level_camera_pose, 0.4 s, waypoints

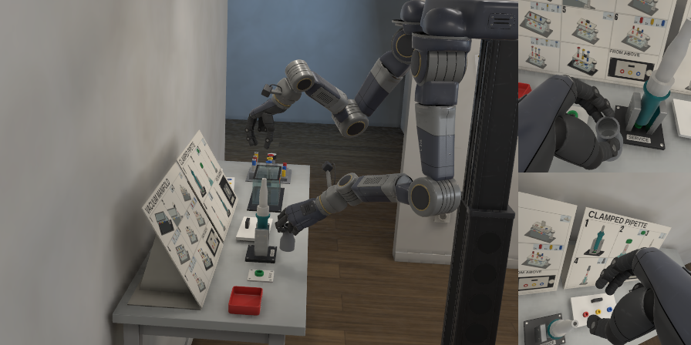R 19 478 1915, -3 100 -3, -74 0 67, 34, tips 15 22 124, 24 71 126, 6 71 125, -10 40 66, -22 39 60. L 112 702 1838, -22 76 61, 94 0 35, 24, tips 15 -28 124, 24 -67 125, 6 -68 125, -10 -43 56, -22 -41 51. Base. Camera 831, 1 28 96, 100 -3 0
R505619729497600497426500567034t500500500i500500500m500500500r500500500l500500500 L528676709478576561594500535024t500500500i500500500m500500500r500500500l500500500 B500500500

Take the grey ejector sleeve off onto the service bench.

R508631732499600499445500584034 L528686710478576561594500535009t502487497i498508498m500505498r500501501
